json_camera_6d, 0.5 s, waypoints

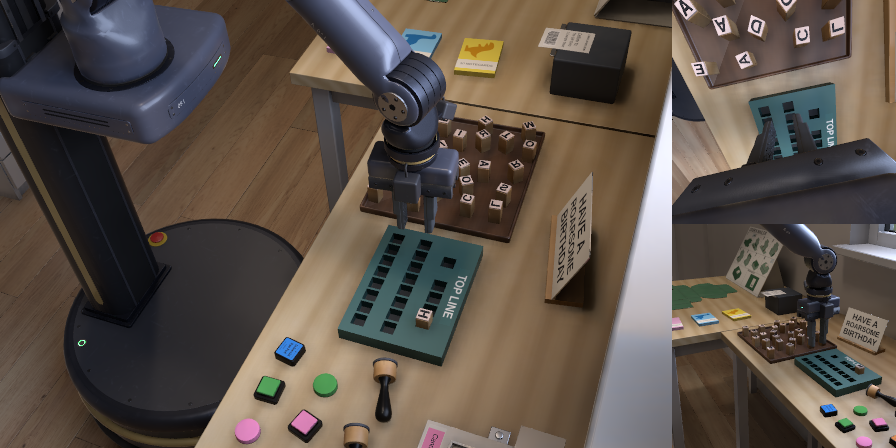R 111 -5 1095, 11 69 71, 95 14 -28, 28. Base. Camera 869, -10 -69 -72
{"arm": {"position": [0.111, -0.005, 1.095], "rotation": [0.298, -0.706, 0.643, 0.948, 0.143, -0.283], "gripper": 0.028}, "base": [0.000, 0.000, 0.000]}

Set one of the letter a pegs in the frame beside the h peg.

{"arm": {"position": [0.113, -0.063, 1.169], "rotation": [0.238, -0.717, 0.655, 0.966, 0.102, -0.239], "gripper": 0.028}, "base": [0.000, 0.000, 0.000]}
